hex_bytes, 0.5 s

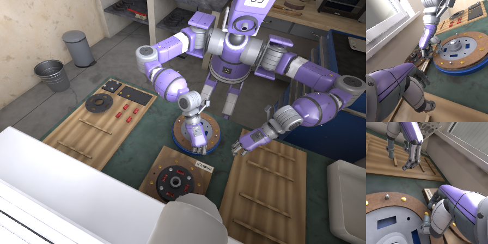R 115 691 373, 0 100 0, 36 0 -93, 10, tips 18 29 106, 18 65 108, 6 43 72, -10 40 65. L 295 657 352, 0 100 0, 93 0 36, 43, tips 14 -18 124, 23 -75 126, 6 -76 126, -10 -40 66. Base. Camera 730, 6 80 59, 100 -7 0

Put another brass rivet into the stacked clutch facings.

7746EE6EA800800800E5880080180D8008008008008008008008008008008008008008008008CE800800800800800800800800800800800800800800800
